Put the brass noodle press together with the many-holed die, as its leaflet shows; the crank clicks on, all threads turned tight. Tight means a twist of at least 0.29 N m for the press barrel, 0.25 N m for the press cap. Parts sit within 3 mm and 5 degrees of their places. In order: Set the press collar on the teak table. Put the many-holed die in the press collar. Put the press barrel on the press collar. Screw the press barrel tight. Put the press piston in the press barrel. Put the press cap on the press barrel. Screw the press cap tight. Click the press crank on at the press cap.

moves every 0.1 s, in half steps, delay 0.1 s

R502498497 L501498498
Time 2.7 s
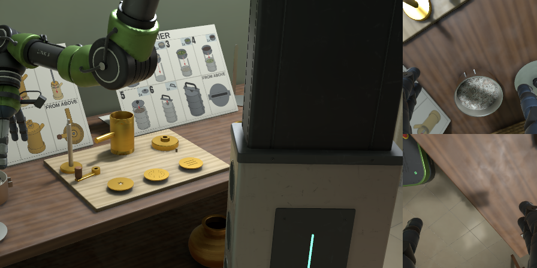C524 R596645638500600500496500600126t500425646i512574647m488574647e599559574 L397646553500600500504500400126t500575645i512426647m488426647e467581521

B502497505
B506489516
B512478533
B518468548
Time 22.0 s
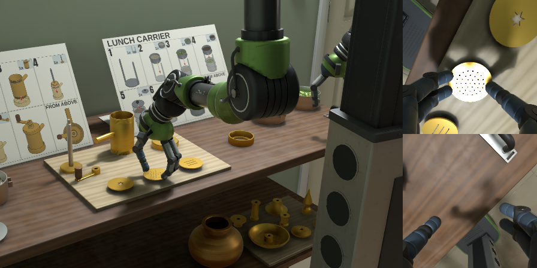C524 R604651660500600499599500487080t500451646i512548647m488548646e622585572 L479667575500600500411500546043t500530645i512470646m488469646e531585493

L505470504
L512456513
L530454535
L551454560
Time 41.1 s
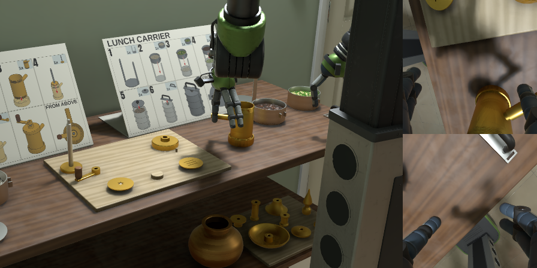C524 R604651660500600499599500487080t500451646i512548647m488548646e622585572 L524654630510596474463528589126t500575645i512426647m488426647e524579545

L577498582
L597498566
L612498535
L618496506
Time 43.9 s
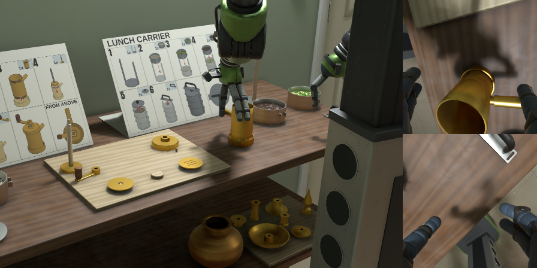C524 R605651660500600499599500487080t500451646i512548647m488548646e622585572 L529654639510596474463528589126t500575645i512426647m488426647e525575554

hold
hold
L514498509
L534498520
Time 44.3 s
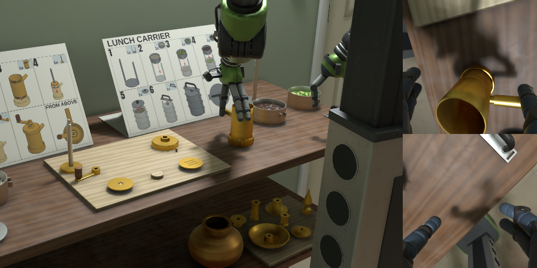C524 R604651660500600499599500487080t500451646i512548647m488548646e622585572 L529654640510596474463528589126t500576645i512426647m488426647e525575554

L566498529
L593500526
L612498508
L619498483
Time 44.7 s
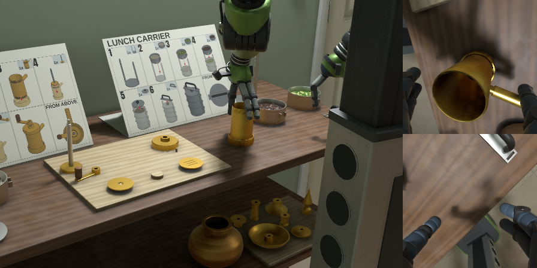C524 R604651660500600499599500487080t500451646i512548647m488548646e622585572 L538654644510596474463528589126t500576645i512426647m488426647e529572560

L610498450
L595500423t500499500
L569500401
L543500385
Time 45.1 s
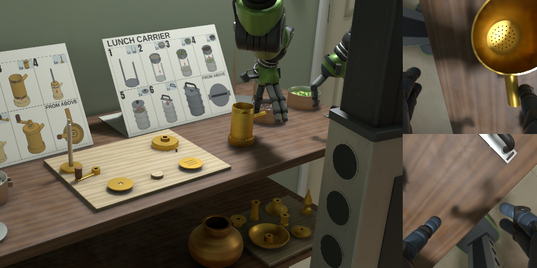C524 R605651660500600499599500487080t500451646i512548647m488548646e622585572 L557654639510596475463527589126t500576645i512426647m488426647e536573556

L511500379
L481500378
L449500389
L423500405t500498500
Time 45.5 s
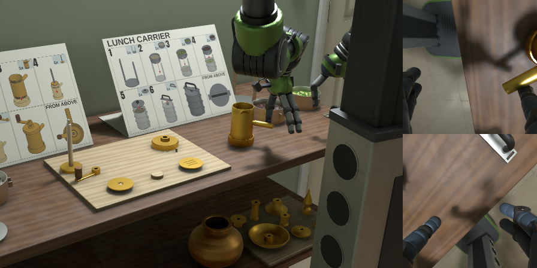C524 R604651660500600499599500487080t500451646i512548647m488548646e622585572 L560654617510596475463527589126t500576645i512426647m488426647e531583532

L401500431
L387500456
L381500490
L381500520
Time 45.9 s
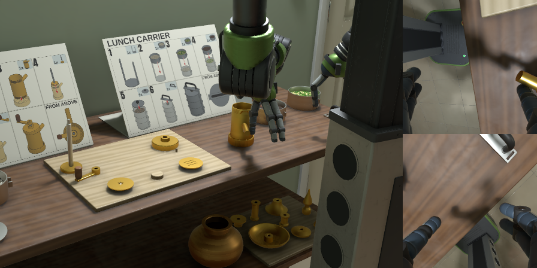C524 R604651660500600499599500487080t500451646i512548647m488548646e622585572 L546654606511596475464527589126t500574645i512426647m488426647e526586521

L393500553t500501500
L410500577
L436500599
L462498611t500502500
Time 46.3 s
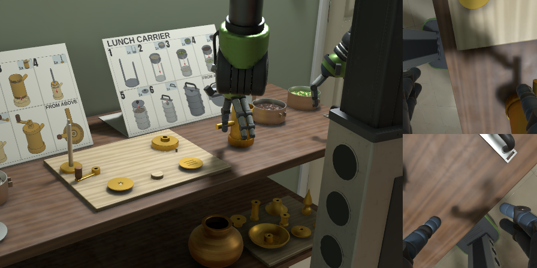C524 R604651660500600499599500487080t500451646i512548647m488548646e622585572 L528654613511596474464528589126t500574645i512426647m488426647e524585526

L496496617
L525496613
L558496601
L583498583
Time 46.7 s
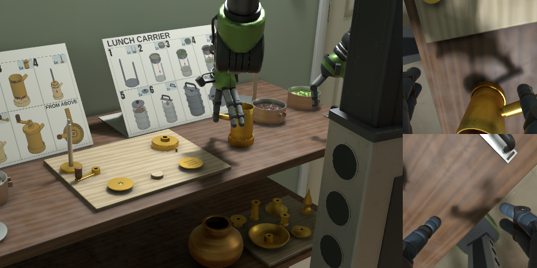C524 R604651660500600499599500487080t500451646i512548647m488548646e622585572 L525655632511596474464528589126t500575646i512426647m488426647e524579546

L604498555
L616498530
L620498495
L614498467
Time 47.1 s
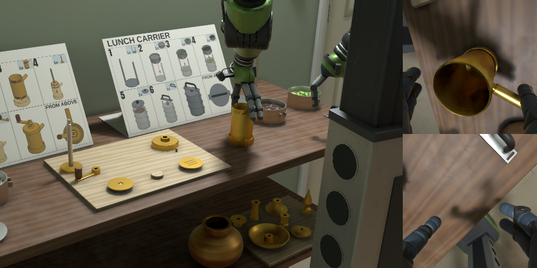C524 R604651660500600499599500487080t500451646i512548647m488548646e622585572 L543655644510596474463528589126t500576645i512426647m488426647e532570561

L601498434
L581498411
L555500391
L527500381t500499501
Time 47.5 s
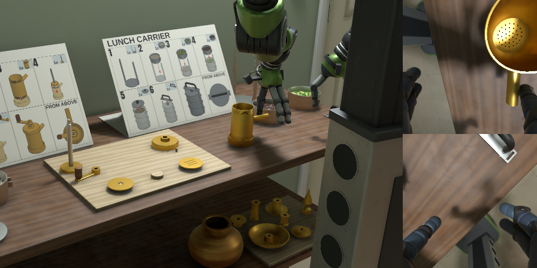C524 R605651660500600499599500487080t500451646i512548647m488548646e622585572 L560654634510596475463527589126t500576645i512426647m488426647e536576549

L493500379
L464500383t500498501
L433500398
L409500415t500498500
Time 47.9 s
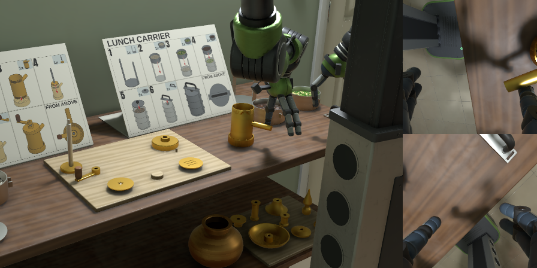C524 R605651660500600499599500487080t500451646i512548647m488548646e622585572 L560654617510596475463527589126t500576646i512426647m488426647e532583534

L391500446t500498500
L384500470
L399500494
L423500506
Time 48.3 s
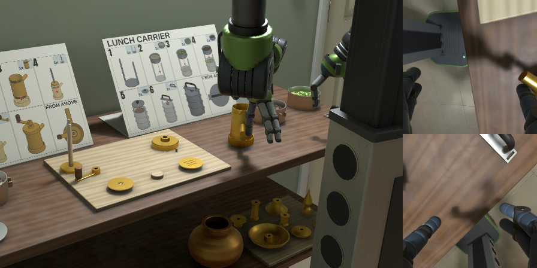C524 R604651660500600499599500487080t500451646i512548647m488548646e622585572 L541655606511596475464527589126t500574646i512426647m488426647e525586520

L455500510t500501499
hold
Lt500502499
L499498498
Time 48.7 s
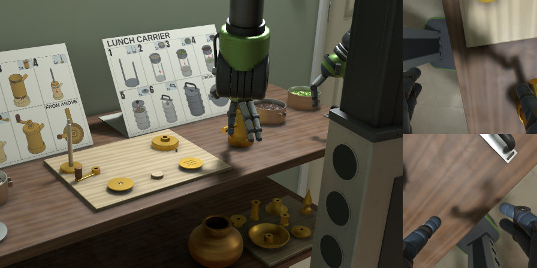C524 R604651660500600499599500487080t500451646i512548647m488548646e622585572 L533655607511596474464528589126t500574645i512426647m488426647e524586520

Lt500502500
hold
L499486498t500491500i500509500m500508500
L498462497t500488500i500512500m500512500
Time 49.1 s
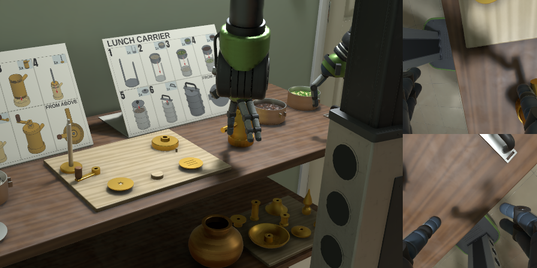C524 R604651660500600499599500487080t500451646i512548647m488548646e622585572 L533654607510596474463528589126t500573646i512429647m488428647e524586521

L501442512504492502500t500489500i500511500m500511500
L503432538506480505500t500489499i500511499m500510499
L506440570513462511500t500489500i500511500m500511500
L507458594516446515500t500489500i500511500m500511500
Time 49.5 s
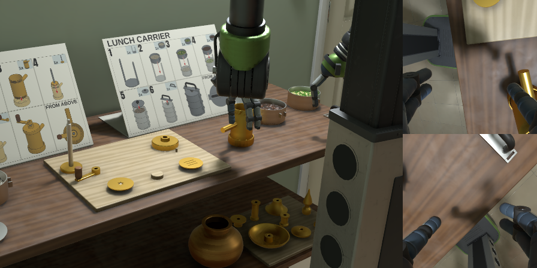C524 R604651660500600499599500487080t500451646i512548647m488548646e622585572 L533646611510597478457525587099t500559646i512443647m488442647e524586521

L509480607521434519500t500497500i500503500m500503500
L509496612522428521500t500488500i500509500m500509500
L509512607522434521500t500499500i500501500m500501500
L508528596519446516500t500489500i500509500m500509500
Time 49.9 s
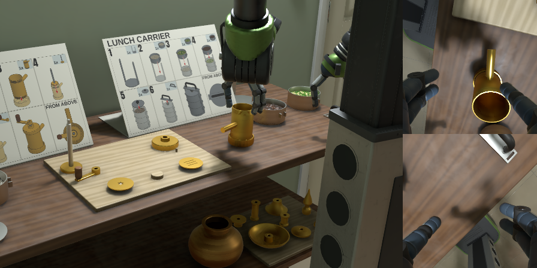C524 R604651660500600499599500487080t500451646i512548647m488548646e622585572 L535643629506599492426510566079t500548646i512452647m488451647e528583535

L506542572514462512500t500502500i500499500m500500499
L502548540m500499500
L501542514m500497500
L499524498503498500500
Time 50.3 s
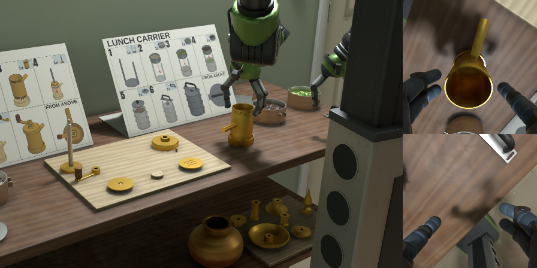C524 R605651660500600499599500487080t500451646i512548647m488548646e622585572 L536650642500600499413500550078t500548646i512453647m488453647e532577550

L500508497
hold
hold
hold
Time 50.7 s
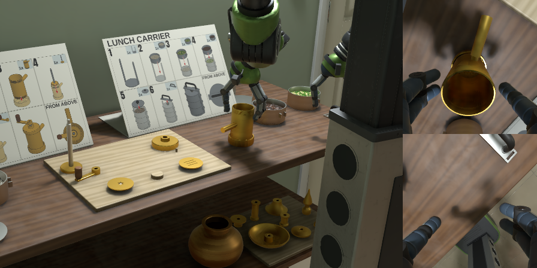C524 R604651660500600499599500487080t500451646i512548647m488548646e622585572 L536652642500600500413500549079t500549646i512452647m488452647e532576551

Lt500497500i500504500m500504500
Lt500496500i500505500m500505500
Li500505500m500505500
Lt500496500i500505500m500505500
Lt500496500i500505500m500505500
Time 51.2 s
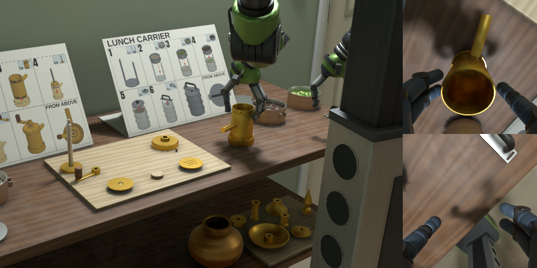C524 R604651660500600499599500487080t500451646i512548647m488548646e622585572 L536652642500600500413500549071t500545646i512457647m488457647e533576551

Lt500496500i500505500m500505500
Lt500495500i500505500m500505500
Lt500495500i500505500m500501500
Lt500495500i500501500m500499500
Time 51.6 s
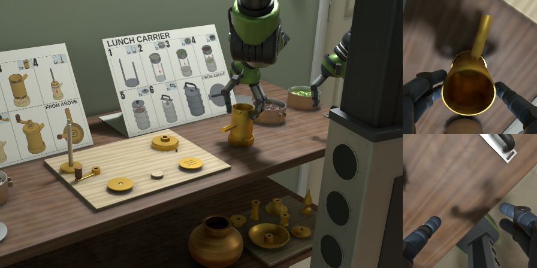C524 R605651660500600499599500487080t500451646i512548647m488548646e622585572 L536652642500600500413500549061t500540646i512462647m488461647e533576551

Lt500499500m500499500
Lt500491498i500508499m500509499
Lt500481495i500517497m500516497
L498500497t500473492i500523495m500522496
L499504496t500475493
L498512494500502500500t500474493i500524495m500523496
L500518493500510500500
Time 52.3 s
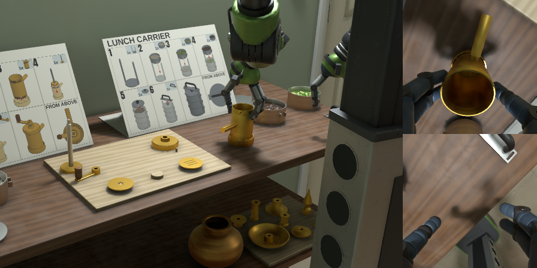C524 R604651660500600499599500487080t500451646i512548647m488548646e622585572 L536652642500600500413500549056t500535645i512463646m488462646e532576551

L499524491500520500500
L499530491500538500500
L497534490500552500500i500522496m500522496
L498538487498562501500
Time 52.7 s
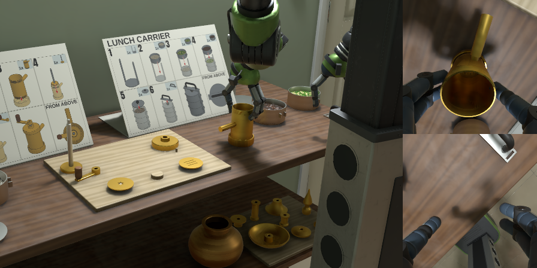C524 R605650660500600499599500487080t500451646i512548647m488548646e622585572 L536653642500600501423500564056t500536645i512463646m488462646e531577548

L498538487498566501500
L498532487498566501500
L498530487498566501500
L498528487498566501500
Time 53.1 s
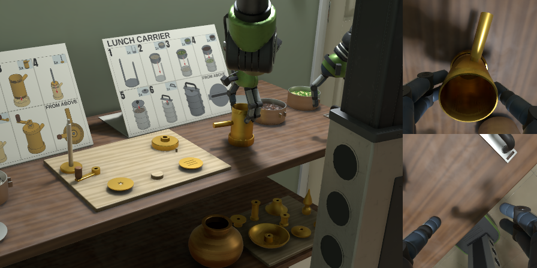C524 R604651660500600499599500487080t500451646i512548647m488548646e622585572 L536654642500600501452499588056t500536645i512464646m488463646e529580543

L498526487498566501500
L496526488500556500500
L496526488500544500500
L496526488500528500500
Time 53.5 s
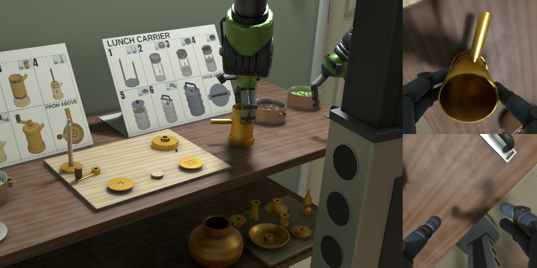C524 R605651660500600499599500487080t500451646i512548647m488548646e622585572 L536655642500600501482499598056t500536644i512464646m488463646e527581540

hold
hold
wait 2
L498512494t500486498i500511499m500511499
L499502498t500501500i500501500m500501500
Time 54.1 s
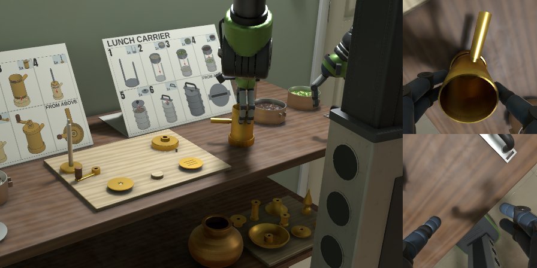C524 R605651660500600499599500487080t500451646i512548647m488548646e622585572 L536655642500600501487499599056t500536644i512464646m488462646e527581540

L499498498t500501500i500499500m500499500
L499492498t500502500i500498500m500498500
L500476497500502500500t500503500i500497500m500497500
L500460497t500509500i500493500m500493500
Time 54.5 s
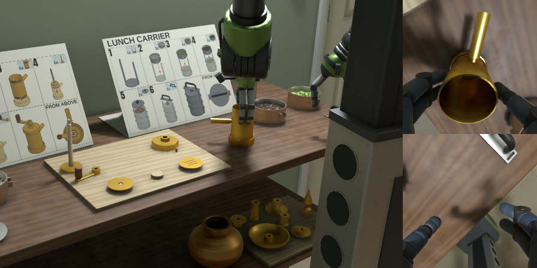C524 R604651660500600499599500487080t500451646i512548647m488548646e622586572 L536655642500600500488500599061t500538645i512461646m488460646e527581540

L502446496t500510500i500491500m500490500
L499442496t500508501m500494501
L499456496m500498501
Li500499500
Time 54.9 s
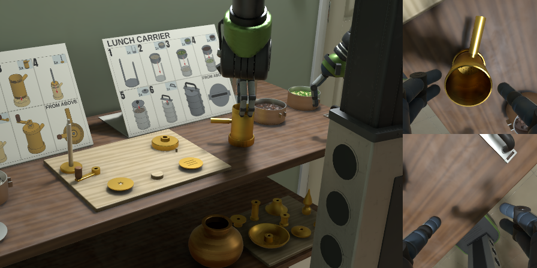C524 R604651660500600499599500487080t500451646i512548647m488548646e622585572 L536647642500600501489499599078t500548645i512453646m488451646e527582538

L499492498m500501500
hold
hold
hold
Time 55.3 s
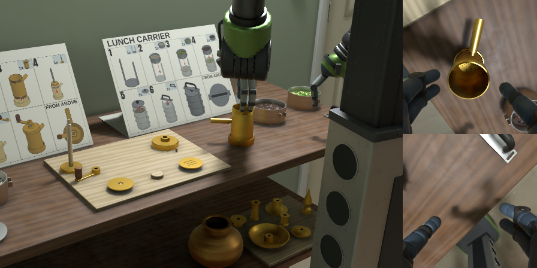C524 R604651660500600499599500487080t500451646i512548647m488548646e622585572 L536644642500600500489500599080t500549646i512452646m488452647e527582538

L477490485500496500500t500492500i500509501m500508500
L453478472500492500500t500488500i500513500m500512500
L421468456500486500500t500488500i500512500m500512500
L401462446500480500500t500488500i500512500m500512500
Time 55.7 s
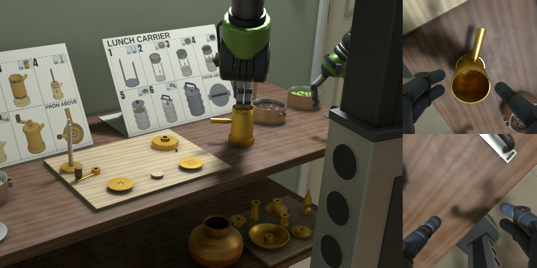C524 R605651660500600499599500487080t500451646i512548647m488548646e622585572 L532642640500600500486500599063t500541646i512461647m488460647e526582536

L387464439500474500500t500488500i500512500m500512500
L383466437498470501500t500488500i500512500m500512500
L380470437498466501500t500488500i500512500m500512500
L380474437498464501500t500496499i500503499m500503499
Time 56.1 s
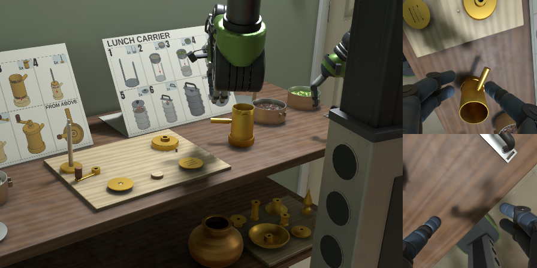C524 R604651660500600499599500487080t500451646i512548647m488548646e622585572 L510635628501600500469500595031t500525646i512477647m488476647e522585525

L379478435498462501500t500488496i500509497m500509497
L379482432498460501500t500498500i500501500m500502500
L377484433500458503500t500490497i500507498m500508498
L377486433500458503500t500502502i500500502m500500502
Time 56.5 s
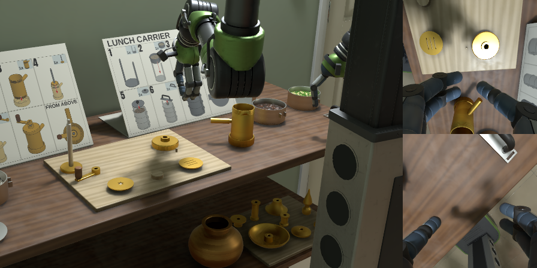C524 R604651660500600499599500487080t500451646i512548647m488548646e622585572 L490632618501600500448500585018t500517644i512482645m488482646e520586519

L379488435500458503500t500496499i500503500m500503500
L379492435500458500500t500490497i500508498m500508498
L379494435500458500500t500503501i500499500m500499500
L377496433498458501500i500497501m500497501
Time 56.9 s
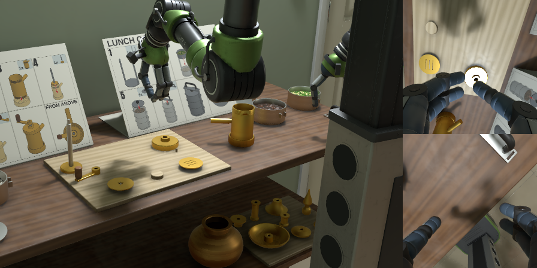C524 R604651660500600499599500487080t500451646i512548647m488548646e622585572 L472630608501600500431500572007t500511642i512487645m488487645e519586517

L379496435498458501500i500495502
L377498433498460501500
L379498435500464503500
L379498435500466503500
